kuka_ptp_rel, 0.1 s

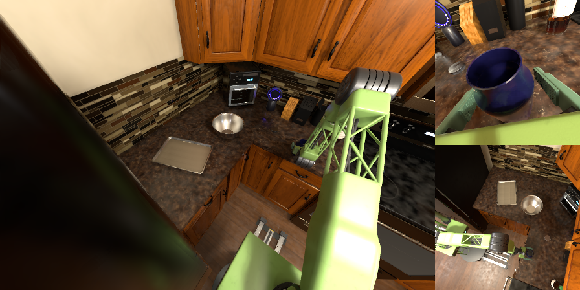R joints -13 60 119 2 -64 0, 935 186 64, 89 16 -43, 18 -98 0, 104. Torso joints 860. Base. Camera 2 243 865, 53 41 -74, 61 -79 0

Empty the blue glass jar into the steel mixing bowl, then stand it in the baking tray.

PTP_REL {A1 0.02, A2 0.06, A3 -0.11, A4 -0.02, A5 0.02, A6 0.00}
